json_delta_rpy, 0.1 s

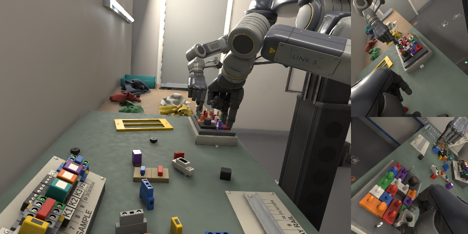R 290 -175 945, -1 0 -100, -3 100 0, 11, tips 15 30 124, 15 67 125, 7 45 63, -10 43 56, -22 42 51. L 282 207 1002, 0 0 -100, 0 100 0, 21, tips 15 -21 124, 15 -72 126, 6 -43 74, -10 -40 66, -21 -39 60. Base. Camera 470 817 1179, -8 -96 -28, -99 6 8

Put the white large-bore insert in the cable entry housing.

{"right": {"position": {"x": 0.3, "y": 0.3, "z": -0.2}, "grip": 0.13, "thumb": {"thumb_x": -0.2, "thumb_y": -1.5, "thumb_z": 0.2}, "index": {"index_x": -0.1, "index_y": 1.3, "index_z": 0.2}}}
